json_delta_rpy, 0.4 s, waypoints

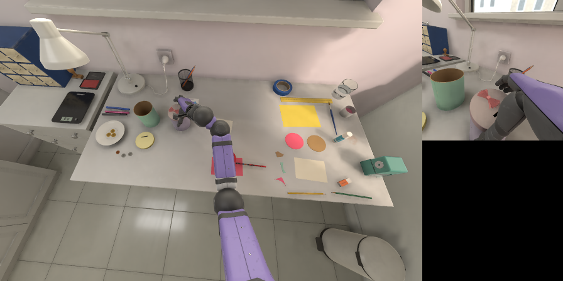R 692 -28 107, 26 47 -84, 96 -24 17, 93, tips 15 -18 119, 21 112 114, 4 114 117, -12 113 115, -29 109 93. Base. Camera 254 -23 694, 36 -16 -92, -40 -92 0

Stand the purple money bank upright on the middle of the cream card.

{"arm": {"position": {"x": 0.0, "y": -0.2, "z": -6.8}, "rotation": {"roll": 0.7, "pitch": 0.2, "yaw": 0.1}, "thumb": {"thumb_x": 0.1, "thumb_y": 4.3, "thumb_z": 0.0}, "index": {"index_x": -0.1, "index_y": -3.7, "index_z": 2.1}, "middle": {"middle_x": 0.0, "middle_y": -2.8, "middle_z": 1.1}, "ring": {"ring_x": -0.1, "ring_y": 0.0, "ring_z": 0.5}, "little": {"little_x": 0.0, "little_y": -0.5, "little_z": 0.3}}, "base": {"forward": 0.2, "left": 0.4, "turn_left": 0.0}}
